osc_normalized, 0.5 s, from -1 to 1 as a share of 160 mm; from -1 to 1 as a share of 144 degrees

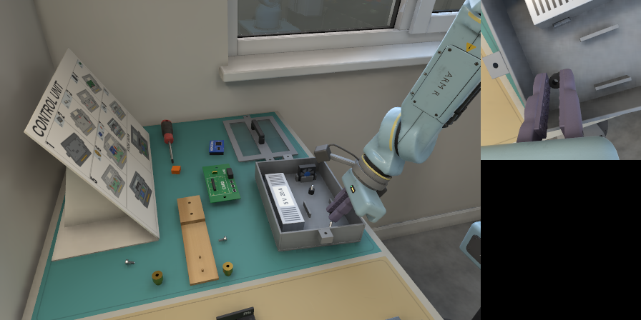R 440 -187 53, 48 -12 -87, -25 -97 -1, 11. Base. Camera 739 226 495, -21 -80 -57, -97 25 1

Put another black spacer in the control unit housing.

[0.004, 0.004, -0.046, 0.000, 0.000, 0.000, 0.76, 0.000, 0.000, 0.000]
